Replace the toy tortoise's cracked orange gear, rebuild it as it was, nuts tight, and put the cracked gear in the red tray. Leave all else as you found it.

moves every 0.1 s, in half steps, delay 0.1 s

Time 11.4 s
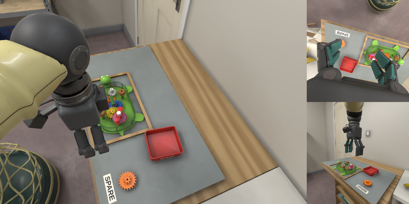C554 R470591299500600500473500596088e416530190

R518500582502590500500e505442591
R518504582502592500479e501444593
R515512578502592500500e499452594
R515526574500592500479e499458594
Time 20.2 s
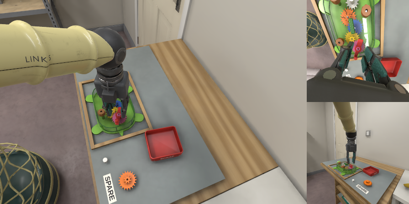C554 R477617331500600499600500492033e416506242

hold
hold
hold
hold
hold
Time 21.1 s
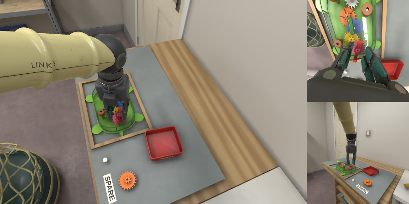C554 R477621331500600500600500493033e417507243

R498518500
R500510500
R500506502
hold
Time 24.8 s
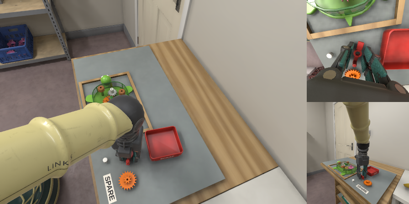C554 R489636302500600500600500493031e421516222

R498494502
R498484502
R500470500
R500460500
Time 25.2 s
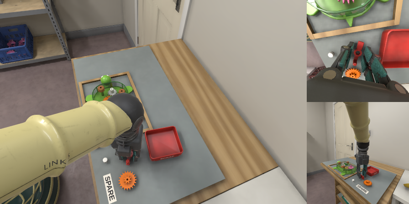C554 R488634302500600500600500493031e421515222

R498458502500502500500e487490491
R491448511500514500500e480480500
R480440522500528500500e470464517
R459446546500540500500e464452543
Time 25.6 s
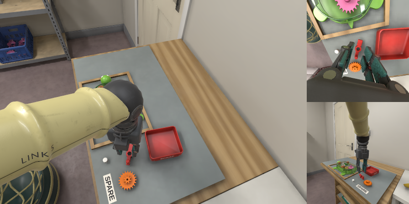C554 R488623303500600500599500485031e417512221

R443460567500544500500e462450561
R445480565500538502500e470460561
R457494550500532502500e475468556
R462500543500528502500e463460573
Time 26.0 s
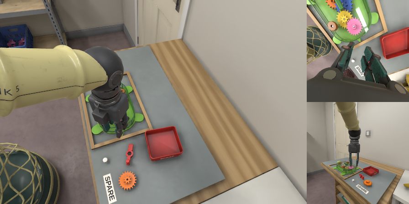C554 R477616316500600500590500457031e409502232

R461500548500526500503e441448607
R457498554500528500500e425444629
R457498552500528500500e421452633
R461504546500528500500e423466627
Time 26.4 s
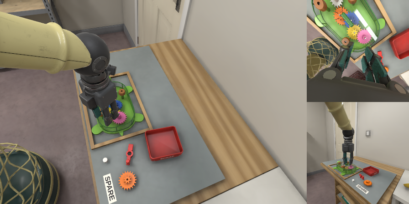C554 R468616326500600499579500439034e397492254

R468516537502528500500e437482614
R477522528500522500500e453494592
R489516515500512500500e477500550
R496506504
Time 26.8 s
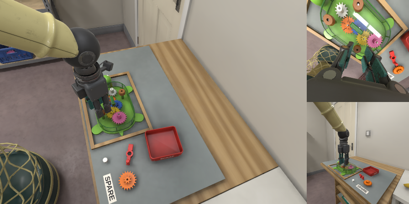C554 R462619334500600499567500426034e384487279

hold
hold
hold
hold
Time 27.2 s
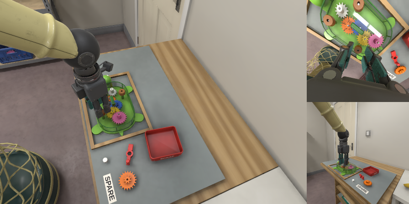C554 R462619334500600500566500425034e383487281

hold
hold
R500518500e498504522
R500534500e496508540
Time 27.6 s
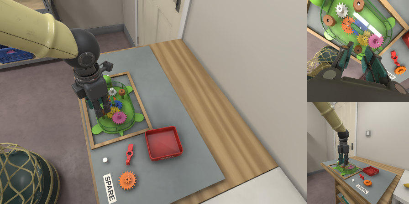C554 R462620334500600500566500425034e383487281

R500530500e496508538
R500514500e494504525
hold
hold
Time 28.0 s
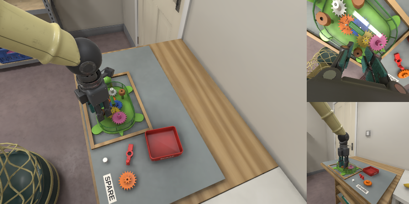C554 R462625333500600500566500425034e382489288

hold
R500500502500500500466
hold
R498500500
hold
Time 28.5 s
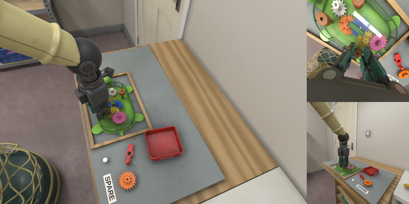C554 R462625334500600500566500425023e382489289

hold
hold
R498500500500456498500
R498500500500414498500e541502434
R500500500500398500500
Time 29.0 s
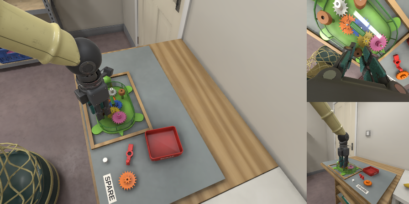C554 R462625334500600500575500434023e383488286

R500500500500396500500e554512417
R498500500500396500500
R500500500500396500500e556522417
R498500500500398500500
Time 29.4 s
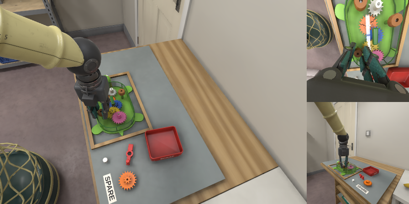C554 R462625333501600500600500506023e394490269

R498500500500398500500e556532421
R498500500500398502500
R498500500500398502500e555542427
R498500500500398500500
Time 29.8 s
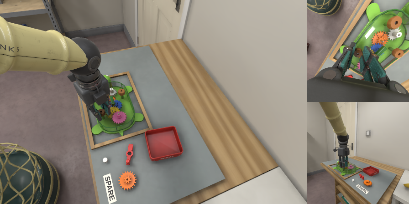C554 R462625333500600500567500574023e405497253

R498500500500398500500e550548439
R498500502500398500500
R498500500498398500500e547552446
R498500502498398500500
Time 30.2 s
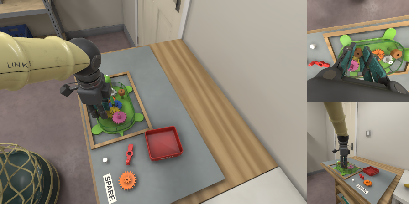C554 R462625333501600500495500600023e416506240

R498500500500398502500
R498500500500398502500e538550461
R498500500500396500500
R498500500500396500500e533550469
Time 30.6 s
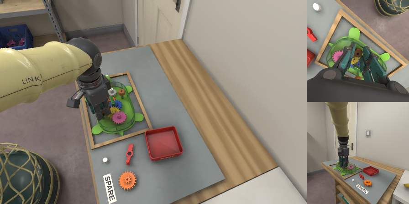C554 R462625333500600500427500568023e425517230

R498500502498398500500
R498500502498398500500e526546476
R498500502500398500500
R500500500500398500500e524542478
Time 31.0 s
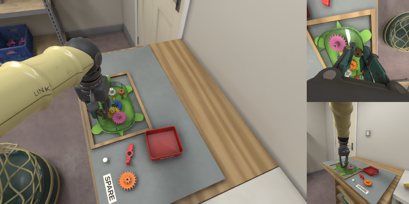C554 R462625334500600500400500496022e431527224

R498500500500398500500
R498500502500396500500e520538484
R498500502500396500500
R498500500500398500500e517538488
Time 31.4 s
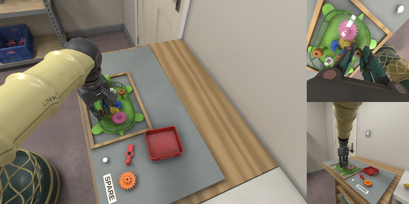C554 R462625333500600500432500427022e436536220

R498500500500398500500
R498500500500398500500
R498500502498398500500e513528491
R498500502498398498500
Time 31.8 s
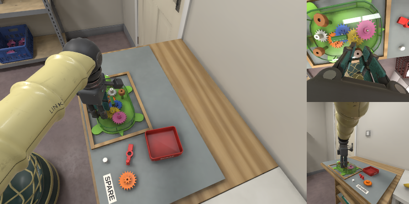C554 R462625333500600500502500400022e439542218

R498500500500396500500e513530491
R498500500500396500500
R498500500500404500500e511526495
R498500500500440500500
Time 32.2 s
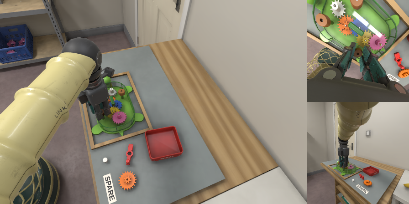C554 R462625333500600500572500431022e441549216

hold
hold
hold
R498500500500500500510
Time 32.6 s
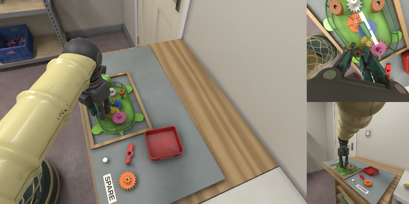C554 R462625333500600500588500452022e442551215

hold
hold
hold
R500500502500524500500
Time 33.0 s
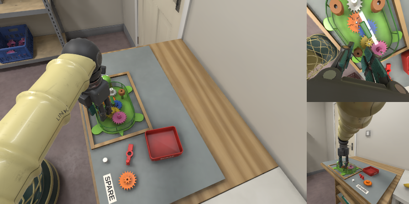C554 R462625333500600500588500453032e442551215

R500498502500566500500e493484505
R500498502500594500500
R500498500500602500500e489474507
R500498500500602500500
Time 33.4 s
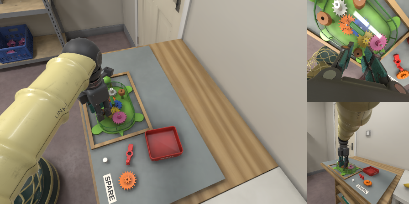C554 R462625334500600500561500421032e441548216

R498500500500602500500e489474507
R498500502500602500500
R500498500500604500500e487470509
R500498500500604500500
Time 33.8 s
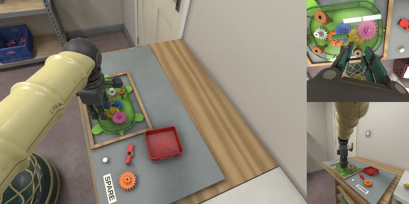C554 R462625333500600500488500401032e438542218

R498498500500602500500e485468513
R500500502500602500500
R500500502502602500500
R500498502502602500500e481464514
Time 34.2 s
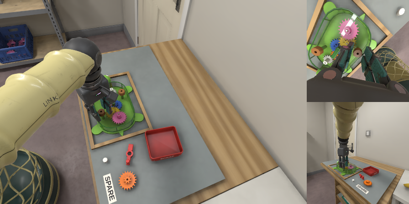C554 R462625333500600500421500438032e435534221

R498498500500602500500
R500500500500602500500e478460522
R498498502500604500500
R498498500500604502500e473458526
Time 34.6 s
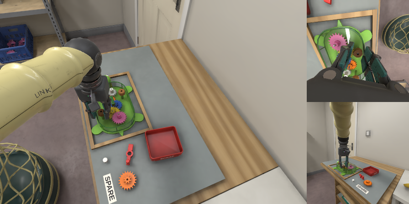C554 R462625334500600500401500511032e430526225

R500498500500602500500
R500500500500602500500e469456531
R498498502500602500500
R500498500500602500500e464454539
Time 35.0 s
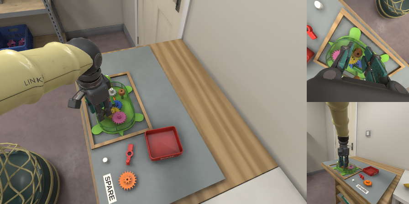C554 R462625333500600500430500572032e424516231

R500498500500602500500
R500498500500602500500e459454546
R500498502500602500500
R500500502502602500500e454456556
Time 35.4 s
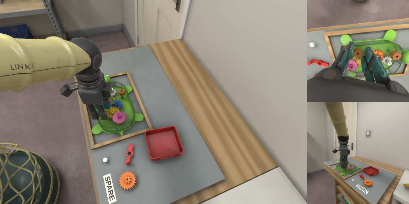C554 R462625333500600500511500599032e415506241

R500500500500602500500
R498498498500602500500e450462563
R498498502500602500500
R498500500500602500500e449470569
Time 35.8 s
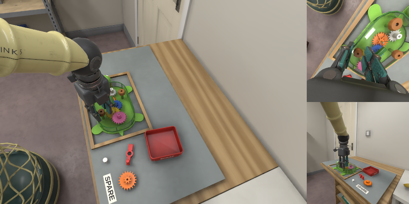C554 R462625333500600500577500563032e404496254

R500500500500602500500
R500498500500602500500e448476575
R500498502500602500500
R500500502500602500500e450488578
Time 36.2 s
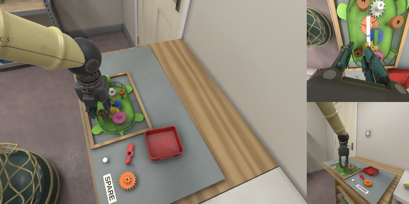C554 R462625333500600500600500490032e393490270

R500500500500602500500
R500498500500578500500
R498498500500536498500
R500500500
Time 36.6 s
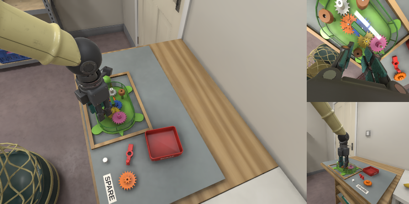C554 R462625334500600500569500428032e383489286

R500500498500500500500
hold
R498500502500500500468
hold
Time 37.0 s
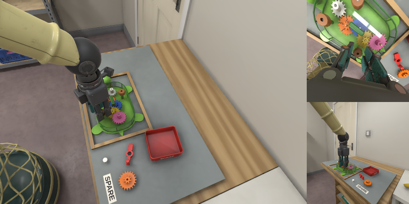C554 R462625333500600500566500425032e382488287

R500500500
hold
hold
hold
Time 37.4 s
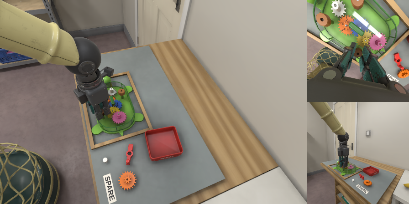C554 R462625334500600500566500425021e382488287

R500500500498476500500e516500477
R500500500498434500500
R500500500500406500500
R500500500500398500500e552512419
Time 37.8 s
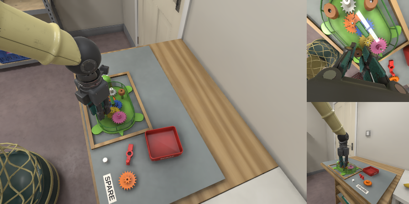C554 R462625334500600500581499442021e386488282

R498500502500398500500
R498500500500398500500e556522417
R500500500500398500500
R500500500500398502500e556532423
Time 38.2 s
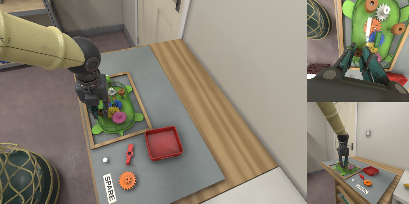C554 R462625334501600500597499525021e396491265

R498500500500398502500e555538425
R498500500500398500500e555542427
R498500500500398500500
R498500502500398500500e550546439
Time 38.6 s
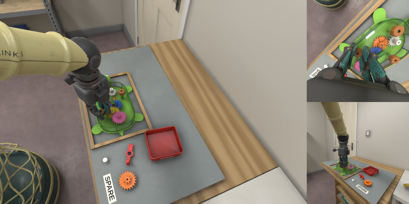C554 R462625333501600500551500586021e408499249

R498500502500398502500
R498500500498398502500e547552448
R498500500500398500500
R498500500500398500500e540550458
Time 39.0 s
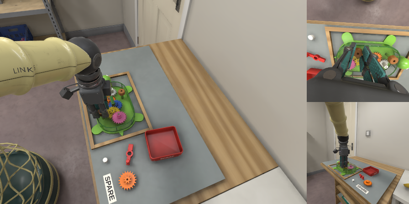C554 R462625333500600500476500597021e418509237

R498500502500398500500
R498500502500396500500e536550465
R498500502498396500500
R500500500498398500500e531548473
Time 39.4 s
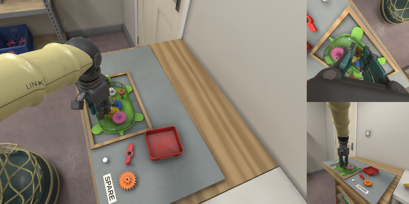C554 R462625334500600500414500552021e426520228

R498500500498398500500
R498500500500398500500e524542478
R498500502500398500500
R498500502500398500500e522540484
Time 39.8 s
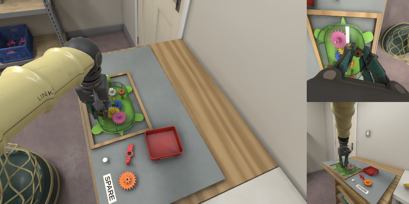C554 R462625333500600500401500487021e432529223

R498500502500396498500
R500500500500396500500e517538486
R500500500500398500500
R498500500500398498500e515534487
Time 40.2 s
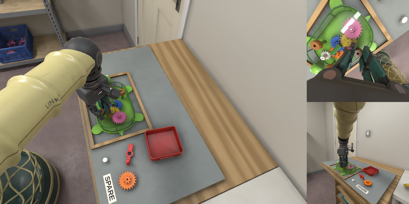C554 R462625334500600500447500415021e436537219

R498500502500398498500
R498500502500398500500e515532491
R498500502500396500500
R500500500500396500500e513530493
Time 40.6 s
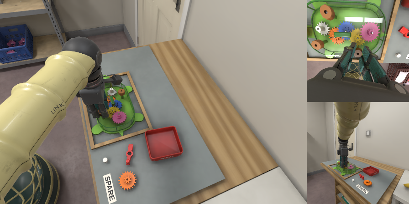C554 R462624334500600500522500402021e439544217

R500500500500398500500
R500500502500398498500e511526495
R498500502498420498500
R498500500498462500500
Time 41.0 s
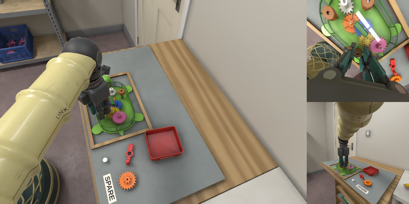C554 R462624334500600500583500444021e442550216

hold
hold
R500500500500500500500
R500500500500500500511
hold
